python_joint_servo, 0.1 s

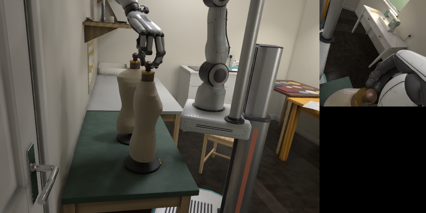R joints -31 1 99 -11 123 -164, 326 283 469, 0 0 -100, -88 47 0, 38, tips 21 37 176, 34 96 178, 8 96 178, -14 57 94, -30 55 85. Torso joints 584. Base. Camera 86 1209 608, 18 -93 -32, -97 -22 8
arm.servo_j([-0.543, 0.024, 1.730, -0.189, 2.141, -2.859])
arm.gripper.move(0.038)
arm.move_thumb(0.021, 0.037, 0.176)
arm.move_index(0.034, 0.096, 0.178)
arm.move_middle(0.008, 0.096, 0.178)
arm.move_ring(-0.014, 0.057, 0.094)
arm.move_little(-0.030, 0.055, 0.085)
torso.move(0.584)
base.move(0.000, 0.000, 0.000)

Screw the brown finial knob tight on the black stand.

arm.servo_j([-0.542, 0.022, 1.733, -0.184, 2.133, -2.849])
arm.gripper.move(0.030)
arm.move_thumb(0.021, 0.041, 0.176)
arm.move_index(0.034, 0.091, 0.178)
arm.move_middle(0.009, 0.091, 0.178)
arm.move_little(-0.030, 0.056, 0.085)
